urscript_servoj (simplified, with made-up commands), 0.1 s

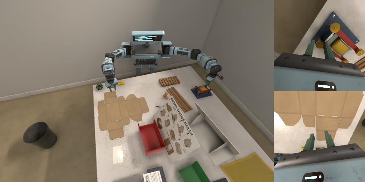R joints 144 29 -104 46 -75 98 164, 679 -338 154, 1 0 -100, 52 -85 0, 34. L joints 141 66 -103 52 94 -95 27, 535 650 80, 0 1 -100, 66 -75 0, 32. Torso joints 267. Base. Camera 1523 -53 1107, -66 -4 -75, -2 100 -3
right: servoj([2.5136, 0.5125, -1.8140, 0.7948, -1.3156, 1.7032, 2.8573])
right: rq_move(175)
left: servoj([2.4595, 1.1477, -1.7931, 0.9031, 1.6372, -1.6533, 0.4649])
left: rq_move(180)
set_torso([0.267])
set_base([0.000, 0.000, 0.0000])

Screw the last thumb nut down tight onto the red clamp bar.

right: servoj([2.5097, 0.5124, -1.8148, 0.7951, -1.3159, 1.7002, 2.8575])
left: servoj([2.4380, 1.1463, -1.7677, 0.8981, 1.6262, -1.6567, 0.9603])
set_torso([0.268])
